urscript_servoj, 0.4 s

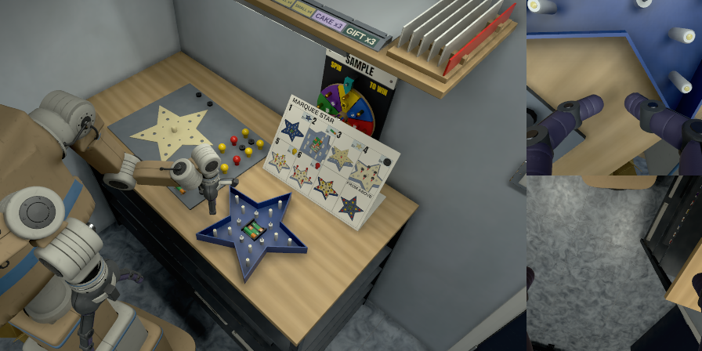R joints 128 -8 -99 78 -84 40 85, 346 -20 417, 0 0 -100, 0 100 0, 126, tips 0 -74 146, 0 74 147. L joints -4 14 17 107 43 -112 62, 257 465 73, 1 0 -100, 49 -87 0, 17, tips 0 17 146, 0 -17 146. Torso joints 680. Base. Camera 704 -166 1158, -25 58 -77, 91 41 1
servoj([2.2386, -0.1395, -1.7291, 1.3682, -1.4654, 0.6962, 1.4904]) # right
rq_move(0) # right
set_thumb([0.000, -0.074, 0.146]) # right
set_index([0.000, 0.074, 0.147]) # right
servoj([-0.0766, 0.2475, 0.2959, 1.8752, 0.7493, -1.9580, 1.0845]) # left
rq_move(221) # left
set_thumb([0.000, 0.017, 0.146]) # left
set_index([0.000, -0.017, 0.146]) # left
set_torso([0.680])
set_base([0.000, 0.000, 0.0000])

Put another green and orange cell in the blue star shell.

servoj([2.2375, -0.1414, -1.7329, 1.3631, -1.4641, 0.6963, 1.4868]) # right
servoj([-0.2342, 0.0759, 0.7390, 2.0076, 0.6177, -1.9402, 0.0445]) # left
rq_move(220) # left
set_base([0.000, 0.000, -0.0002])
